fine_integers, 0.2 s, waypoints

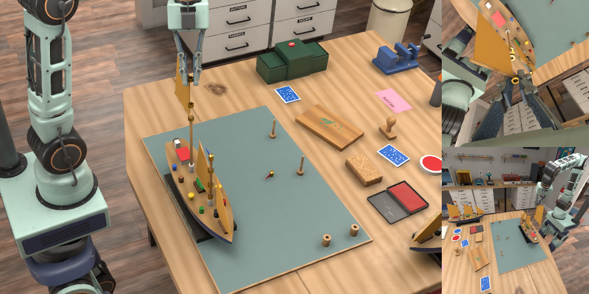R 379 25 423, -12 -31 -94, 91 -41 2, 13. Base. Camera -90 -999 1254, 35 64 -69, 89 -46 3
37904,2532,42282,24481,15755,-4025,1279,0,0,0

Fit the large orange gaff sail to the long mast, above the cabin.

37904,2532,39682,24488,15759,-4007,32,3,1,0
